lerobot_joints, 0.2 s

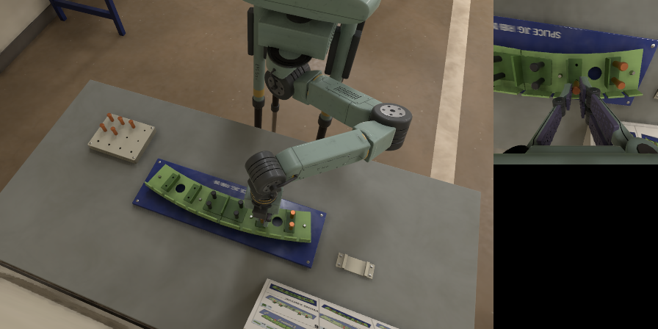R joints -67 104 73 109 71 100 127, 664 72 951, 1 -1 -100, -13 99 -1, 12. Torso joints 603. Base. Camera 985 176 1823, -45 -20 -87, -36 93 -3
{"j1.pos": -66.6, "j2.pos": 103.7, "j3.pos": 73.1, "j4.pos": 108.9, "j5.pos": 71.0, "j6.pos": 100.2, "j7.pos": 126.5, "grip.pos": 10, "t1.pos": 603.3, "forward.pos": 0.0, "left.pos": 0.0, "turn_left.pos": 0.0}

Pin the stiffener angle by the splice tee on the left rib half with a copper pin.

{"j1.pos": -66.7, "j2.pos": 103.3, "j3.pos": 73.6, "j4.pos": 109.3, "j5.pos": 71.5, "j6.pos": 99.8, "j7.pos": 126.4, "grip.pos": 7, "t1.pos": 603.3, "forward.pos": -0.1, "left.pos": 0.0, "turn_left.pos": 0.0}
